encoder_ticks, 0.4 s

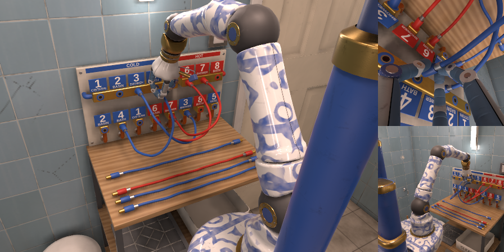R joints 3 26 -1 83 8 53 -111, 636 -10 219, 31 8 -95, -23 97 1, 8, tips 0 -26 145, 3 0 145, -7 0 147. Torso joints 462. Base. Camera -172 389 675, 70 -46 -54, -52 -85 4
2081,2346,2037,2990,2138,2656,788,8,0,-26,145,3,0,145,-7,0,147,462,0,0,2048

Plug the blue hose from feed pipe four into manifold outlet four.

2095,2384,2049,2925,2144,2695,753,31,0,0,131,-30,-17,112,31,-17,110,462,0,0,2048
